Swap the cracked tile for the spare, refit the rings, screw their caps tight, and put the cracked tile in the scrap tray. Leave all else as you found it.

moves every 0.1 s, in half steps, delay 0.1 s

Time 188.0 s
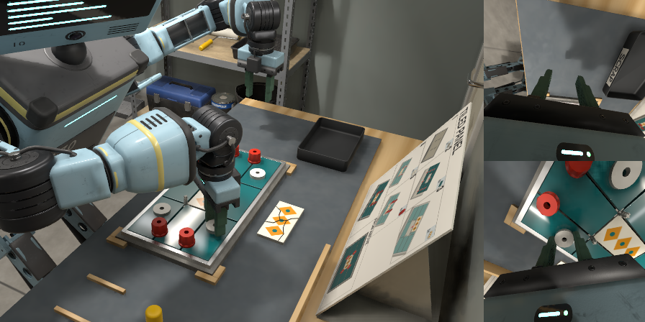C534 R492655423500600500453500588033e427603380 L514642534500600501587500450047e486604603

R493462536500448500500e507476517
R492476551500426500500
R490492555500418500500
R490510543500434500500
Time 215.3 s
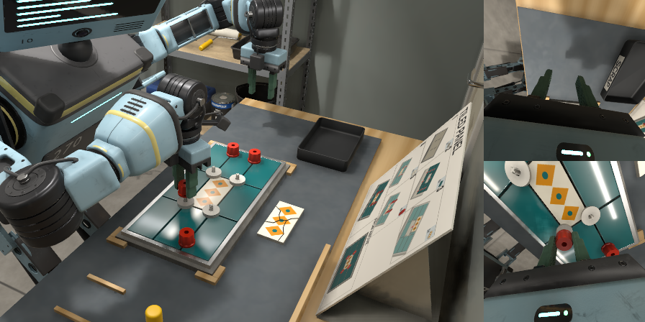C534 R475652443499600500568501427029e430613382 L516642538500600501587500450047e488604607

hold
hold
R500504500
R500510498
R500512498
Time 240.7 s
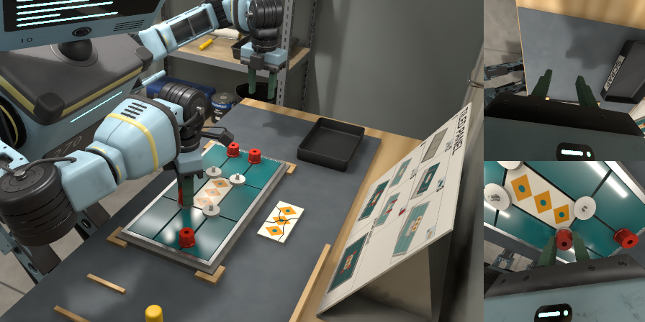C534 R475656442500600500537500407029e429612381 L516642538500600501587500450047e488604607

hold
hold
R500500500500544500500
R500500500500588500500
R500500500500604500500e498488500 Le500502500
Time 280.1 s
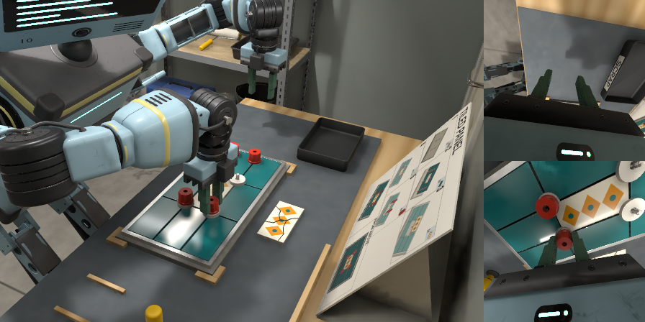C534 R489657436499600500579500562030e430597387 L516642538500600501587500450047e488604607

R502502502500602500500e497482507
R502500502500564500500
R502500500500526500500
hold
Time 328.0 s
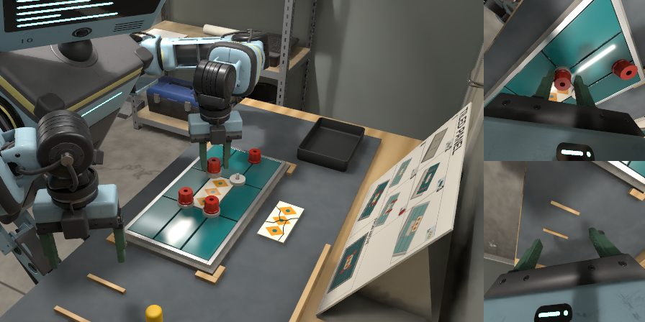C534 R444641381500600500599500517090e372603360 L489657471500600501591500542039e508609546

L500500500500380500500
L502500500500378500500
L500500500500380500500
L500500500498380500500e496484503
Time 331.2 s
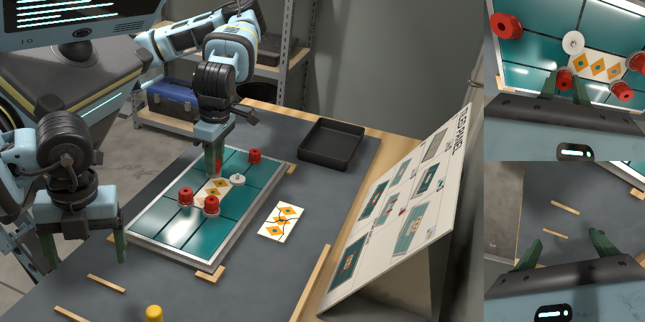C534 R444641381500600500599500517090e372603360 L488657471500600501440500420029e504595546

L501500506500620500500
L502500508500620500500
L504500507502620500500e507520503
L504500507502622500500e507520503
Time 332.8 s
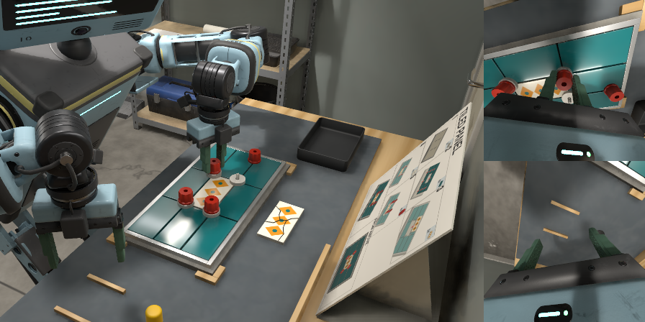C534 R444641381500600500599500517090e372603360 L488657471500600501589500546029e508611545

L507500503500584500500
L506500501500536500500
hold
hold
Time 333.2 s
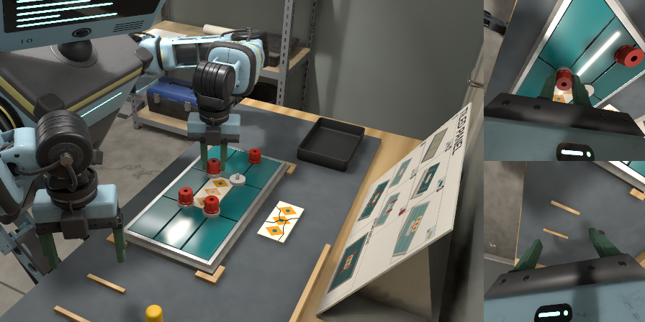C534 R444641381500600500599500517090e372603360 L488657471500600501600500498029e508612545

L506500501500500500515
L504500501500500500510
hold
L500500500
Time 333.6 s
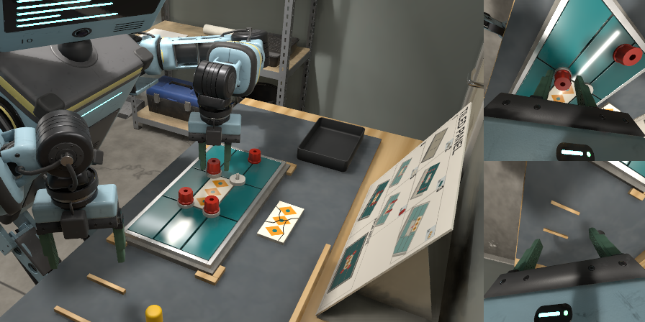C534 R444641381500600500599500517090e372603360 L489657471500600501600500498039e508612545

L500500500500498500500
L500500500500464500500
L500500500500416500500
L500500500500388500500
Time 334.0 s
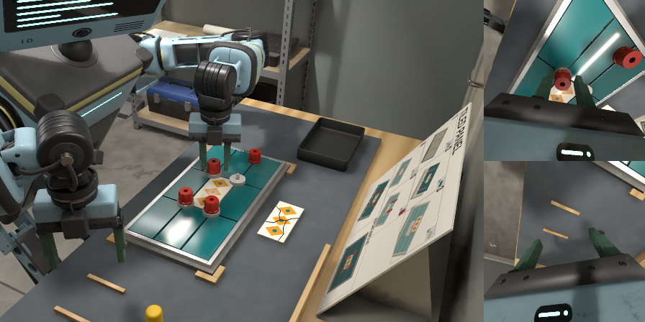C534 R444641381500600500599500517090e372603360 L488657471500600501599500517039e508611545

L500500500500380498500e499486506
L500500500500378498500
L500500500498380500500e497480507
L500502500498380500500
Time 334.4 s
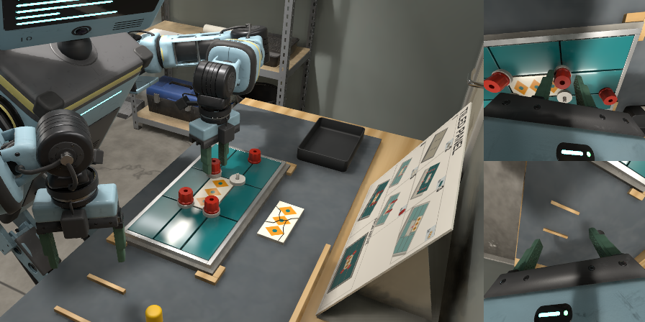C534 R444641381500600500599500517090e372603360 L488657471500600501539499592039e508608546

L500498500500380500500
L500498500500380500500e496482501
L500500498500378500500
L500500498498380500500
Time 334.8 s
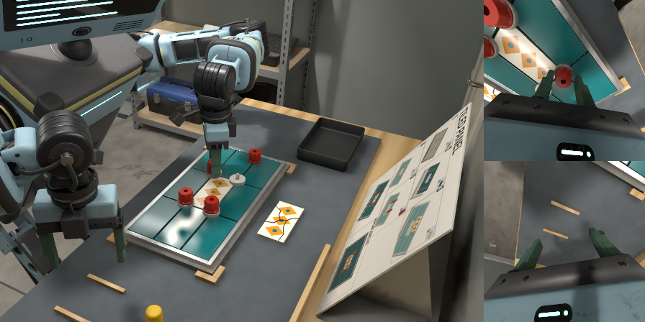C534 R444641381500600500599500517090e372603360 L489657471500600501462499593039e507604546

L500500500498380500500e495478503
L500500500500380500500
L498500500500380500500
L500500500500380500500
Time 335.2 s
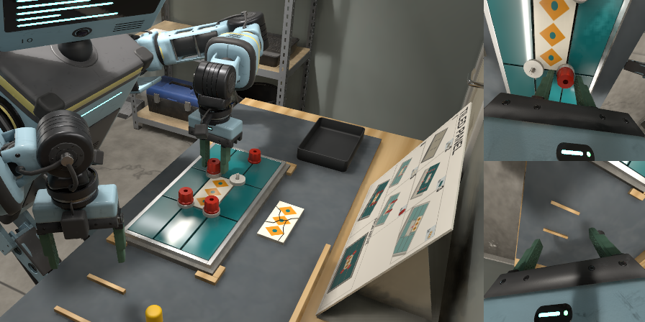C534 R444641381500600500599500517090e372603360 L489657471500600501404500528039e506600546

L500500500500380500500e493474504
L500500500498380500500
L500498500500380500500
L500500500500380500500
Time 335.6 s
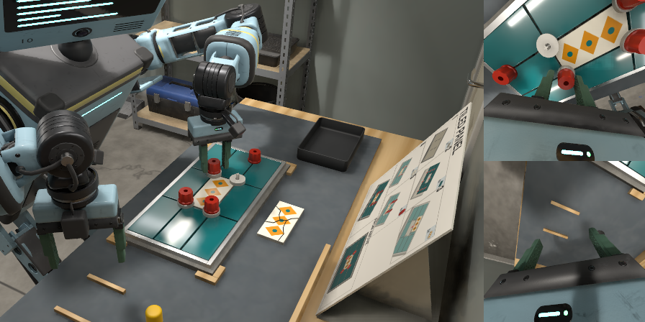C534 R444641381500600500599500517090e372603360 L489657472500600500418500443039e504596547

L500500498500380500500e489472498
L498500500500380500500
L500498500500380500500
L500500500500380500500
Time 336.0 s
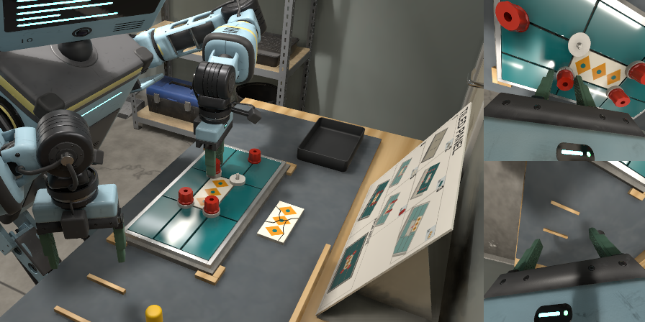C534 R444641381500600500599500517090e372603360 L488657472500600501494501400039e502590546

L500500498500382500461e485468497
L500500500500416500500
L500500500500462500500
hold
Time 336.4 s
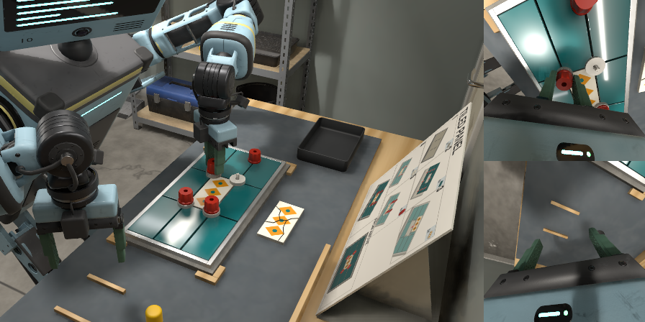C534 R444641381500600500599500517090e372603360 L489657471500600501560501420030e500586546

hold
hold
L500500500500544500500
L500500500500588500500
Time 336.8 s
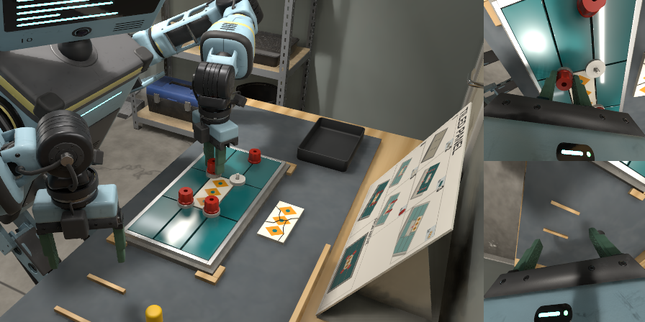C534 R444641381500600500599500517090e372603360 L489657471500600501551501414030e501587546

L500500500500604500500
L500500502500604500500
L500500502500606500500e509520502
L499500504500606500500
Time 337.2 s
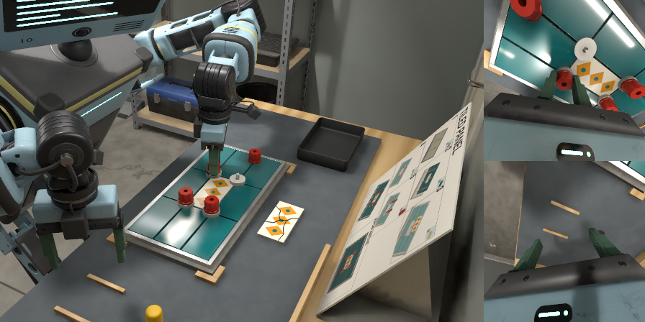C534 R444641381500600500599500517090e372603360 L489657471500600501475501403030e503592546

L499500504500606500500
L501500504500606500500
L501500506500606500500e507520503
L501500506500606500500
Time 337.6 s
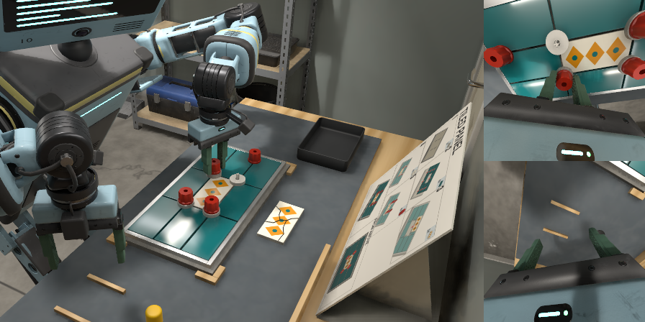C534 R444641381500600500599500517090e372603360 L488657471500600501414500450030e505597546

L502500508500606500500
L504500507500604500500e505514503
L504500507500604500500e505514503
L504500507500604500500e505516503
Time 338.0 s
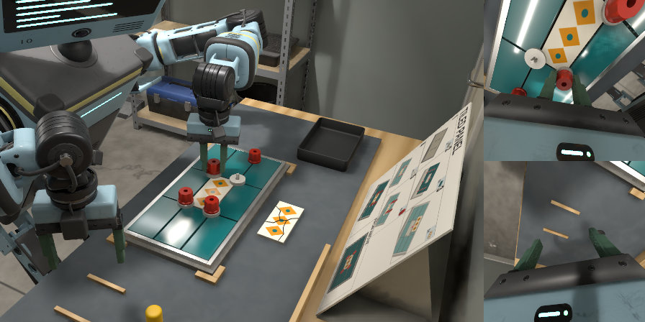C534 R444641381500600500599500517090e372603360 L488657470500600500403500526030e506601546

L505500507500606500500e505516503
L505500507500606498500e505518503
L507500507500606498500e505518503
L507500507500604498500e503512504
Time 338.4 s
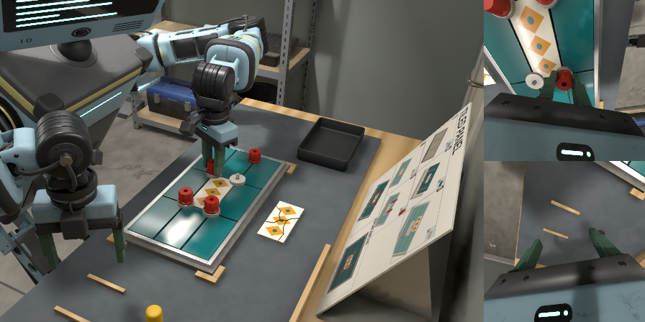C534 R444641381500600500599500517090e372603360 L488658471499600500451499587030e507605546

L507500507500604498500
L509500506500604498500
L509500506500606498500
L509500504500606498500e503510504
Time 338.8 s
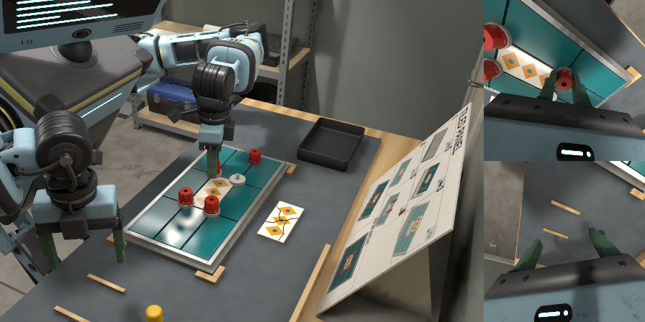C534 R444641381500600500599500517090e372603360 L488658471499600500527500596029e508608546

L505500505502606498500e502510498
L501500506500600498500
L502500508500566500500
L504502507502528500500
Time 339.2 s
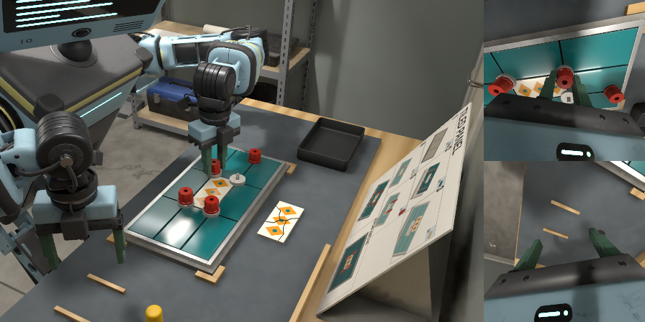C534 R444641381500600500599500517090e372603360 L488658471500600500579500562030e508611545

hold
hold
L501502504500518500500
L500502500500536500500
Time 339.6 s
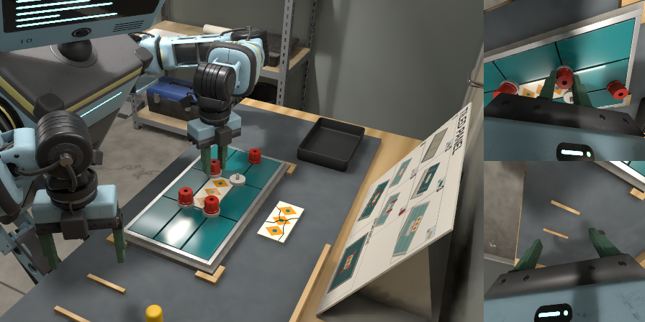C534 R444641381500600500599500517090e372603360 L488658471500600500583500556030e508611545

L500502500502554500500e501500496
L500502500502562500500
L500500500500542500500
hold
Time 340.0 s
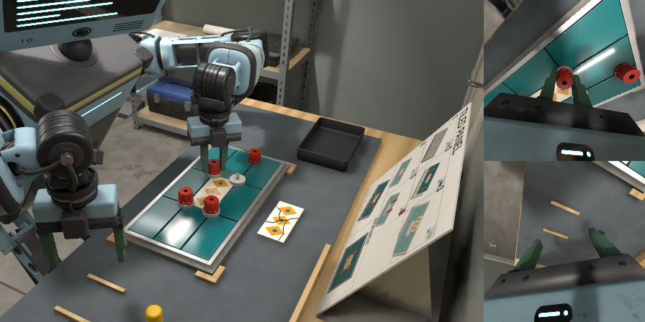C534 R444641381500600500599500517090e372603360 L488658471500600501597500523028e508612544

hold
L500500500500500500512
hold
hold
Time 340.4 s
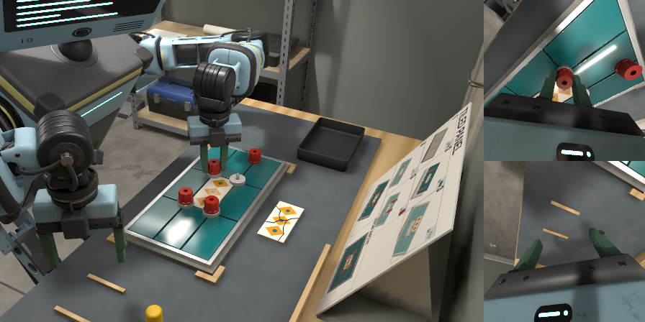C534 R444641381500600500599500517090e372603360 L488658470500600501597500523040e508612544

hold
L500496500
L500478502
L500458502500496500500
L505448505500474500500
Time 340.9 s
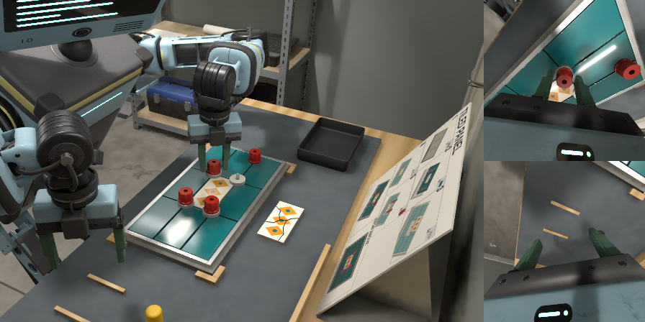C534 R444641381500600500599500517090e372603360 L488654471500600501597500523040e508609544

L512454508500446500503
L516472511500420500500e495468515
L519494513500404500500
L521502514500398500500
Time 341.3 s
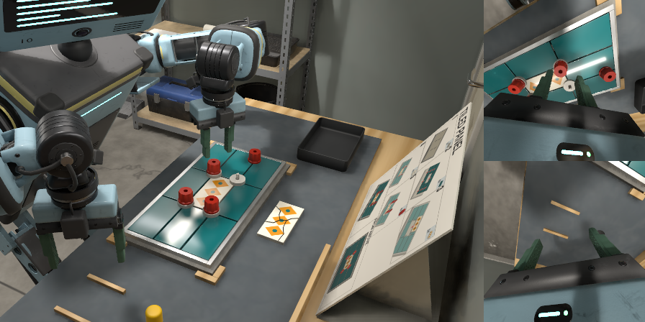C534 R444641381500600500599500517090e372603360 L491647473500600501571500571043e507604547

L523502514500396500500
L521502514500398500500e498486521
L521502514500396500500e496482523
L521502514500398500500
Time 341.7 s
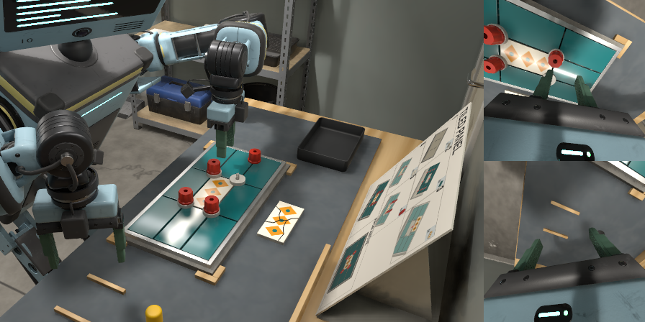C534 R444641381500600500599500517090e372603360 L495647476500600501511499599043e506601552

L521502514500396500500
L523502516500396500500
L521502514500398500500e496484519
L521502514500398500500
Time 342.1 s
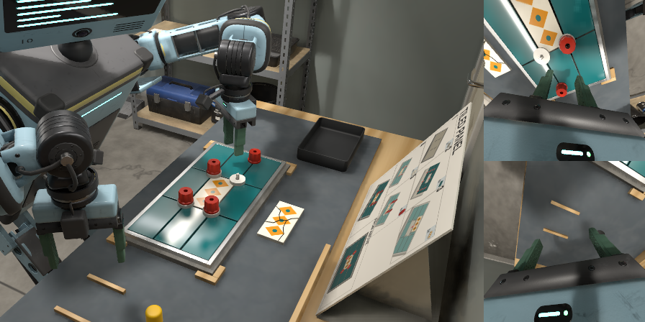C534 R444641381500600500599500517090e372603360 L500648479500600501438499579043e506599556

L521502514500396498500
L521502514500396500500
L521502514500396500500e495486515
L521502514500398500500e493482516
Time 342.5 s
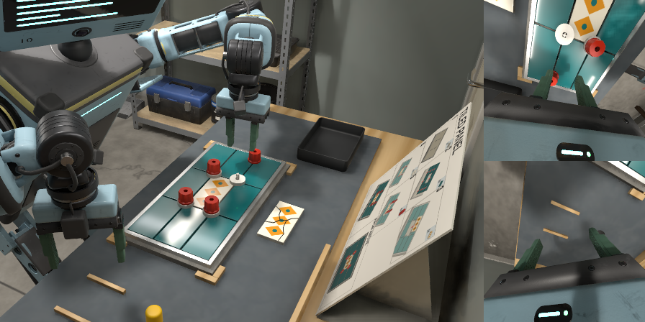C534 R444641381500600500599500517090e372603360 L505648482500600501401499513043e505596559

L521502514500398500500
L521502514500398500500
L521502514500398500500
L519502513500410500500e494486509
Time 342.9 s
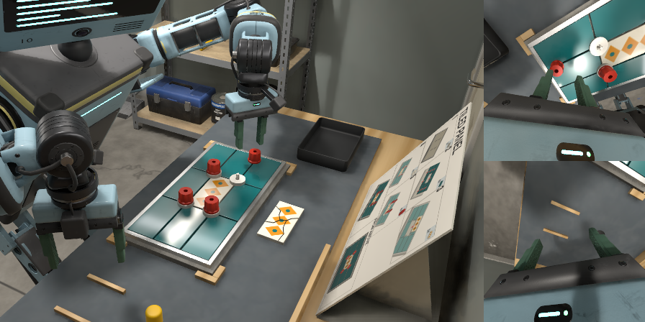C534 R444641381500600500599500517090e372603360 L509649485500600501420500441043e504594562

L516500511500424500500
L509500506500454500500
hold
hold
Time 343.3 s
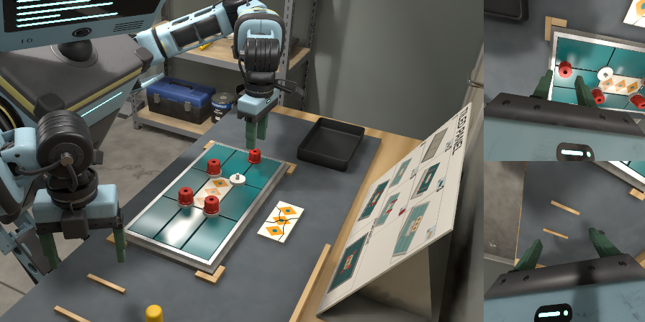C534 R444641381500600500599500517090e372603360 L512649487500600500454500411043e503592564

hold
hold
L498514498
L497530496
L499540496
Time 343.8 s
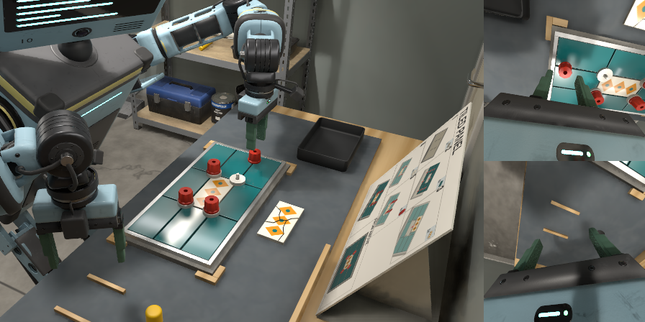C534 R444641381500600500599500517090e372603360 L512651487500600500454500411043e504594563

L502542498
L500534500
L500520500500500498500
L500510500
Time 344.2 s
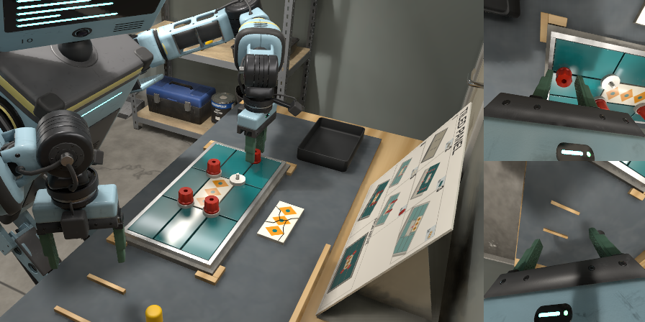C534 R444641381500600500599500517090e372603360 L512659487500600501454500411043e505597563

hold
hold
L500500500500500500460
L500498500500500500460
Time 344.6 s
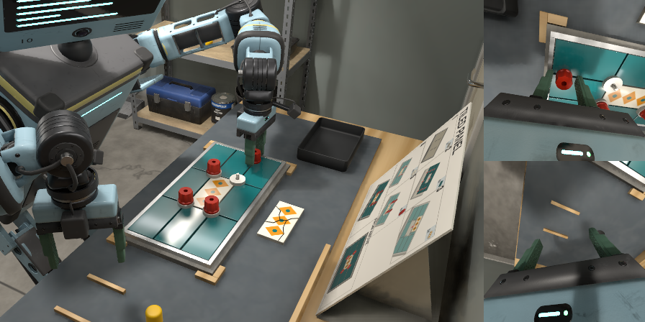C534 R444641381500600500599500517090e372603360 L512660486500600500454501411043e505597563

L500498500500500500460
L500500500500500500471
hold
hold
hold
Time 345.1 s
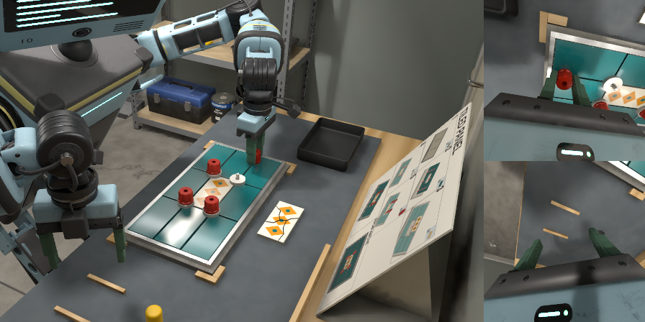C534 R444641381500600500599500517090e372603360 L512659486500600501454501411029e505597563

L500480500
L500458498500496500500
L494446491500480500500
L490448482500462500500e488464480
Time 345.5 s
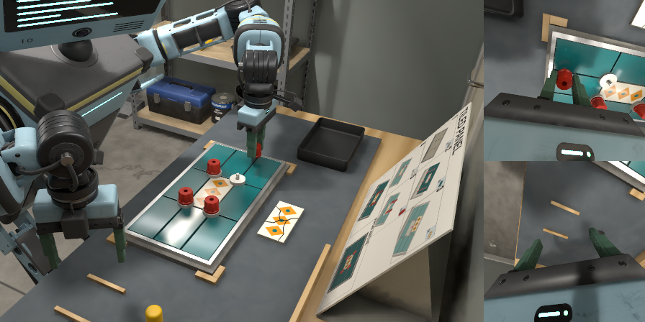C534 R444641381500600500599500517090e372603360 L511652486500600500460500408029e504594562

L486466470500436500500e488464468
L482488461500416502500e490472459
L479500457500408502500e489476455
L481500455500406500500
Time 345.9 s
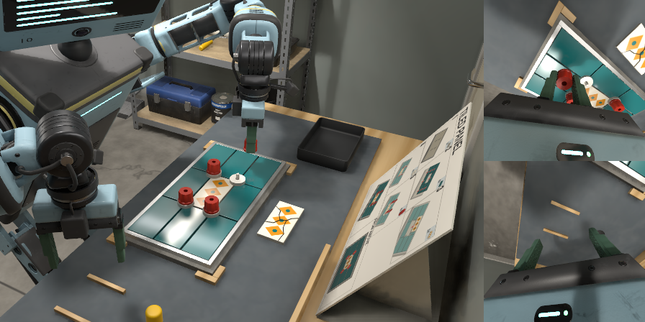C534 R444641381500600500599500517090e372603360 L508648478500600501516501401029e501587554

L479500455500406500500
L479500455500406500500
L479502457500406500500
L480506459498410500500
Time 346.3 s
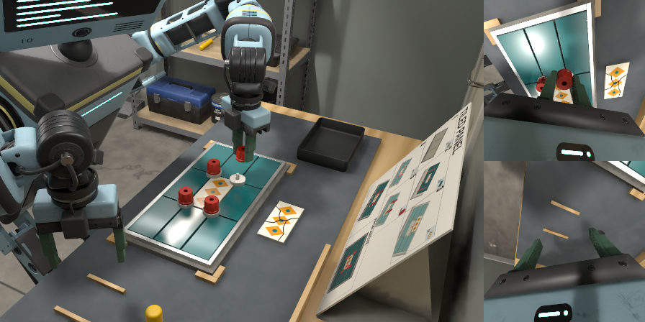C534 R444641381500600500599500517090e372603360 L504648468500600501576501435029e498583544

L486518470498436498500
L493528483500464500500
L499520494
L500508500500496500500
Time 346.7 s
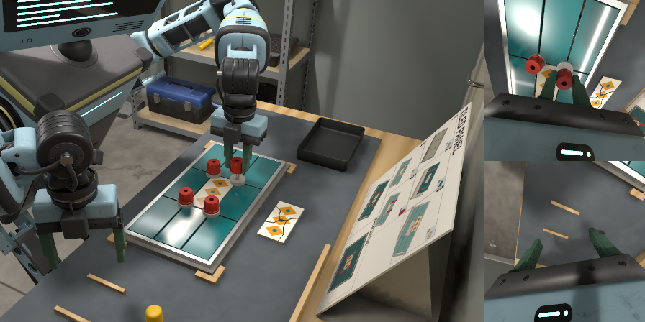C534 R444641381500600500599500517090e372603360 L502652464500600501593500463029e497582539

hold
hold
hold
hold
L502506502
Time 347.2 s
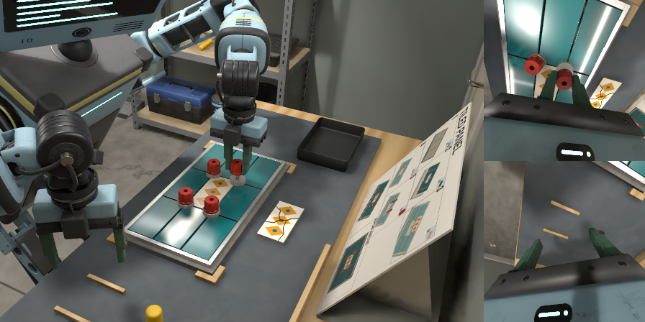C534 R444641381500600500599500517090e372603360 L502652464500600501593500463029e497582540

L502512502
L502514502
L502512502
hold
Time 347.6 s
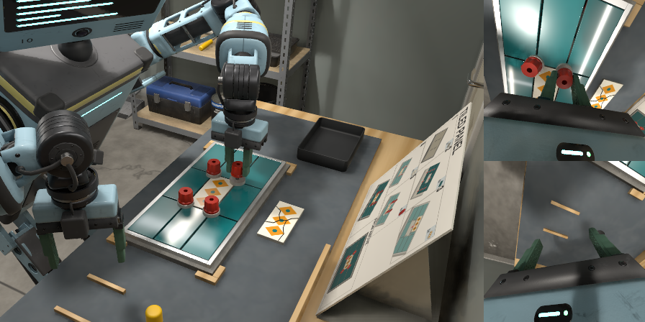C534 R444641381500600500599500517090e372603360 L502655464500600500593500463028e498583540

hold
hold
L502506502500548500500e504508501
L502506502500596500500
L502506502500616500500
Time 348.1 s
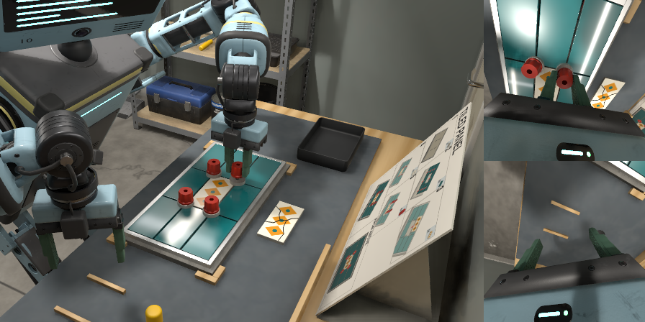C534 R444641381500600500599500517090e372603360 L502655464500600500582500442028e499585540

L504506501500618500500
L504506501500618500500
L504506501500618500500e511522504
L504506501500618500500
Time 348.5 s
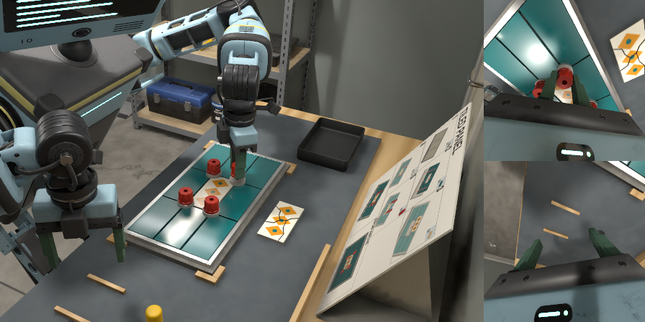C534 R444641381500600500599500517090e372603360 L502655464500600500508501400028e501591541

L506506501500618500500
L506506501500618500500
L506506499500618498500
L506506499500618498500e507518503
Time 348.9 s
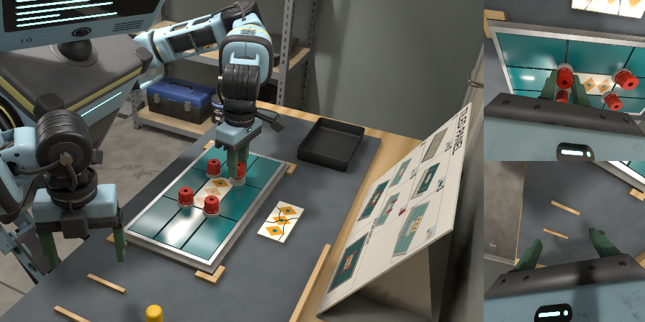C534 R444641381500600500599500517090e372603360 L502655465500600501429500430028e504596542

L504506499500618500500
L504506499500618500500
L504506499500618500500
L504506499500618498500e506520499
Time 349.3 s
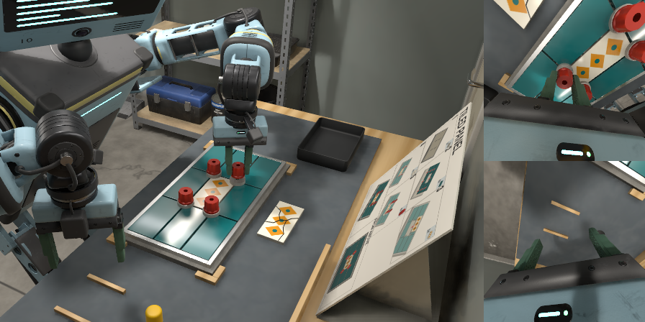C534 R444641381500600500599500517090e372603360 L502655465500600501402500521028e505600541

L504506499500618500500
L502506500500618500500
L502506500500618500500e504516499
L502506500500618500500
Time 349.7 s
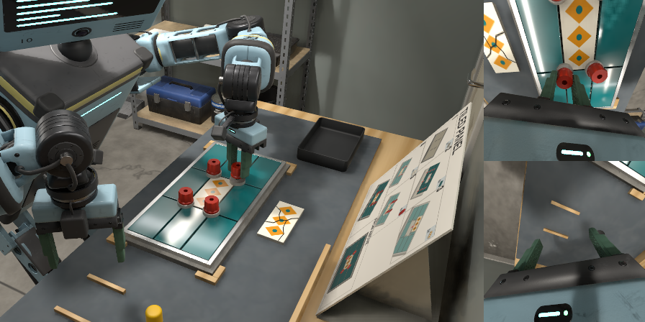C534 R444641381500600500599500517090e372603360 L502655465500600501443499582028e506603541

L500506500500620500500
L500506502500620500500e504516499
L500506502500618500500
L500506502500618500500
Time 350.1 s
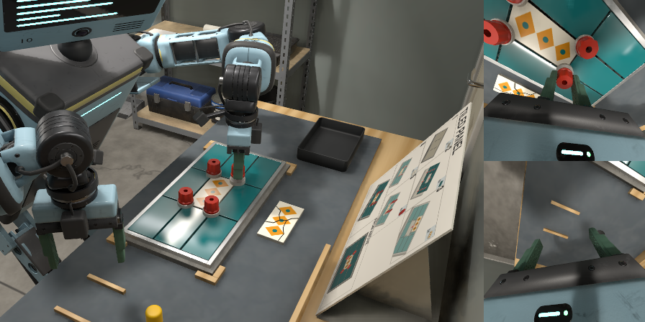C534 R444641381500600500599500517090e371602360 L502655464500600501527499596028e507606541

L501506504500620500500e502512502
L501506504500618500500
L501506504500610500500
L503506505500570500500
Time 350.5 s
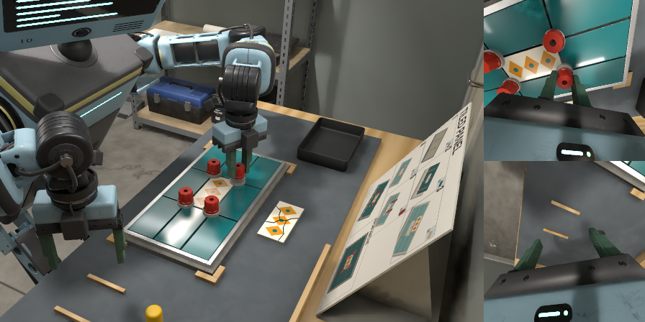C534 R444641381500600500599500517090e372603360 L502655464500600501591500542028e507609540

L503506505500528500500
hold
hold
L503506505500498500514
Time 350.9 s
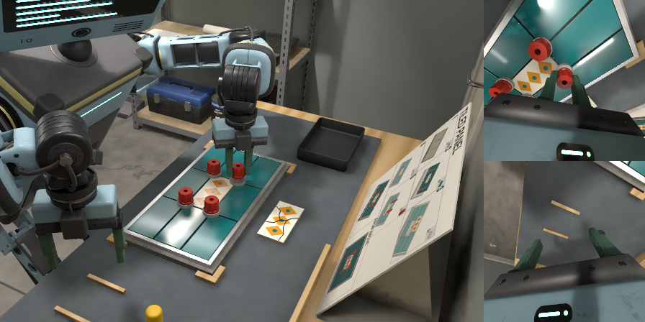C534 R444641381500600500599500517090e372603360 L502655464500600500598500521028e507609540

L503506505502498500511
L503504504500500500500
L500500500
L500498498500492500500
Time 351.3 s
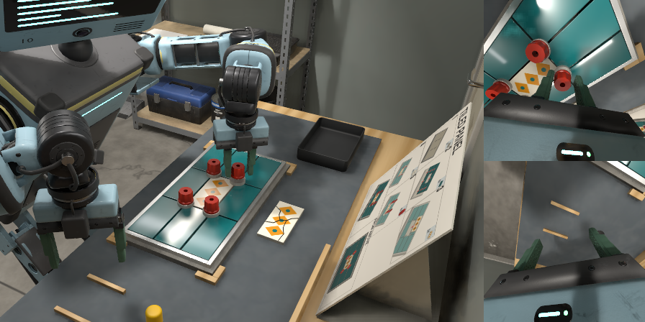C534 R444641381500600500598500517090e372603360 L502656465500600501598500522039e507610541

L500498500500450500500
L500500500500406500500e498488500
L500500500500384500500
L500498500500380500500
